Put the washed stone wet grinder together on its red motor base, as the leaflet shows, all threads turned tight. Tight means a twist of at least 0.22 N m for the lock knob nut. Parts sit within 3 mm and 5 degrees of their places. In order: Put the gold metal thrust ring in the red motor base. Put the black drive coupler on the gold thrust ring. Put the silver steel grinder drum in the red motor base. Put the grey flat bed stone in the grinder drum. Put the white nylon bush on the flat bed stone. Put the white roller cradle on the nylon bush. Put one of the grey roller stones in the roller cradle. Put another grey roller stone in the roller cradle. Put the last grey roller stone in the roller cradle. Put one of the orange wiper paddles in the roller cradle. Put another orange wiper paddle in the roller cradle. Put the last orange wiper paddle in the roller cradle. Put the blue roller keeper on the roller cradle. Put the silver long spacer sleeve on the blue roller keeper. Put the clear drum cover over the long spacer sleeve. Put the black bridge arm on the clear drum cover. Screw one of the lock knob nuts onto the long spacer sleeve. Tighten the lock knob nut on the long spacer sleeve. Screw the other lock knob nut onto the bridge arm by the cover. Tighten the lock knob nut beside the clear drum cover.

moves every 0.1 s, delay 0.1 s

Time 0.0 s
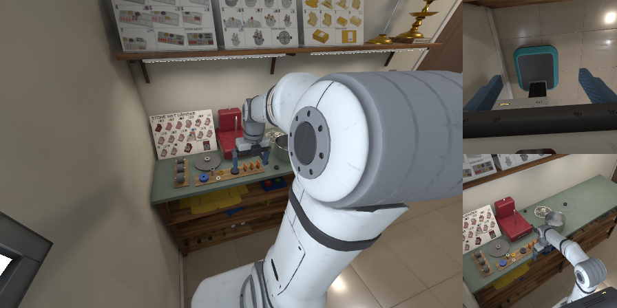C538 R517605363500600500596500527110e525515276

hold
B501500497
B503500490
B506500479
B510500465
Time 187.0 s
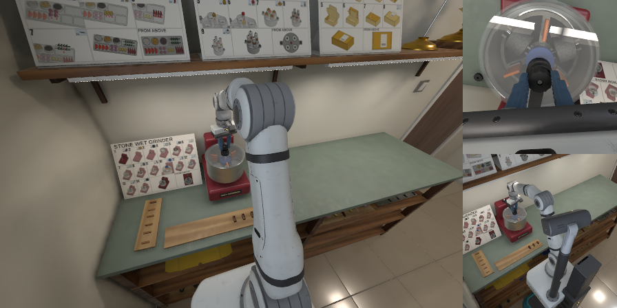C538 R490614405500600500412500452031e512528319

R500500500
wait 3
R500499501500498500510
R499499501500493500500
R500499501500473500500
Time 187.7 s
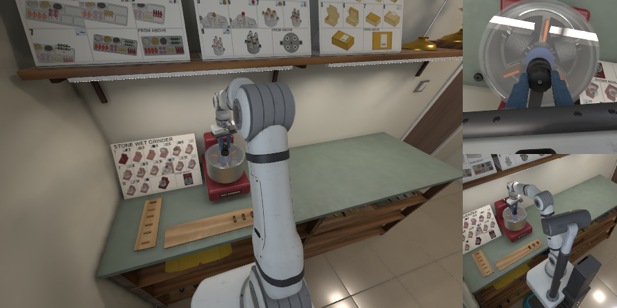C538 R490614405500600500413500450031e512528319

R500499501500452500500
R500500500500443500500
R500500500500442500500
R500500500500441500500
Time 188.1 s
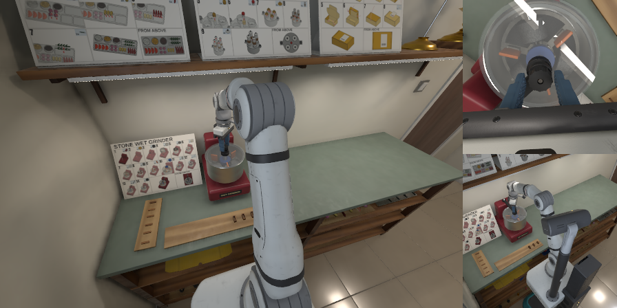C538 R490614405500600500466500406041e512528319

R501499500499441500500
R501499500499441500500
R500500501500441500500
R500500500500442500500
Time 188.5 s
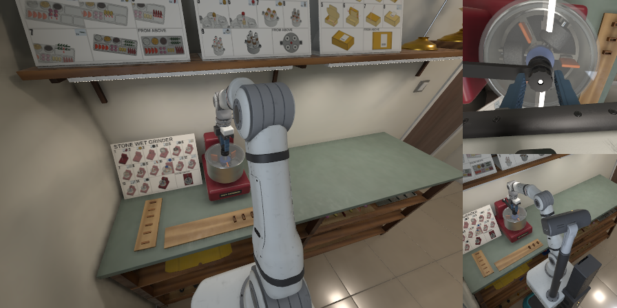C538 R490613405500600500551500414041e512528320

R500500500500442500500
R500500500500441500500
R499500500500441500500
R499499500500441500500
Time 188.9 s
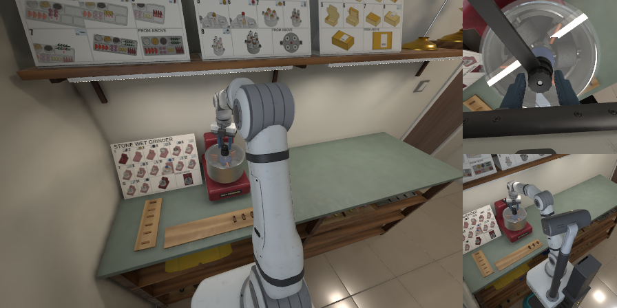C538 R490614406500600500599500485041e512528320

R500499500500441500500
R500500500500441500500
R500500500500442500500
R500500500500442500500
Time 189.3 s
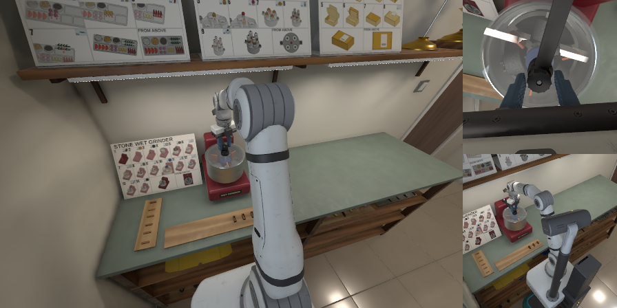C538 R490614406500600500574500567041e512528320

R500500499500441500500
R500500499501441500500
R500499499501441500500
R500499499500441500500
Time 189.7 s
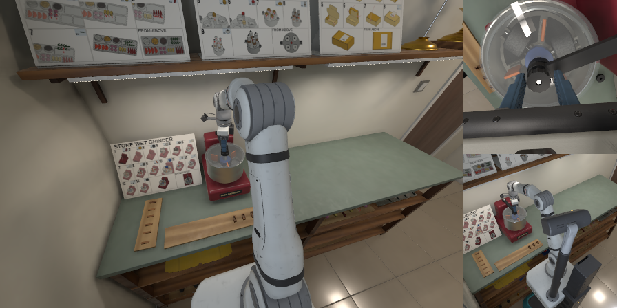C538 R490614405499600500495500600041e512528319

R500500500500446499479
R500500500500467500500
R500500500500494500500
R500500500500524500500
